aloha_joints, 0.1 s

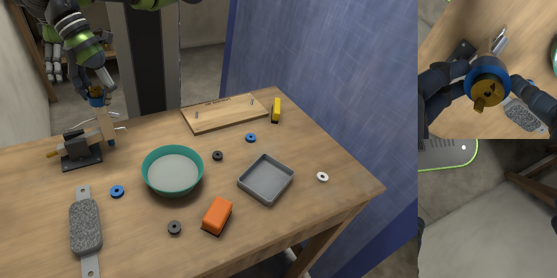R joints 0 -42 122 0 -110 0, 156 -222 106, 18 0 -98, 98 0 18, 126, tips 0 -75 146, 12 74 147, -12 74 147. L joints -50 7 95 -41 -111 -83, 395 -45 180, 0 0 -100, 51 86 0, 37, tips 0 29 145, 12 -25 147, -12 -25 146. Torso joints 816. Camera 923 180 563, -71 6 -70, 3 100 6
[-0.866, 0.126, 1.650, -0.711, -1.935, -1.451, 0.29, 0.000, 0.029, 0.145, 0.012, -0.025, 0.147, -0.012, -0.025, 0.146, -0.006, -0.741, 2.136, 0.002, -1.914, 0.008, 1.00, 0.000, -0.075, 0.146, 0.012, 0.074, 0.147, -0.012, 0.074, 0.147, 0.816]

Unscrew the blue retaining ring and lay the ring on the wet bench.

[-0.875, 0.060, 1.731, -0.709, -1.724, -1.729, 0.33, 0.000, 0.032, 0.145, 0.012, -0.028, 0.147, -0.012, -0.028, 0.146, -0.008, -0.741, 2.136, 0.003, -1.914, 0.009, 1.00, 0.000, -0.075, 0.146, 0.012, 0.074, 0.147, -0.012, 0.074, 0.147, 0.816]
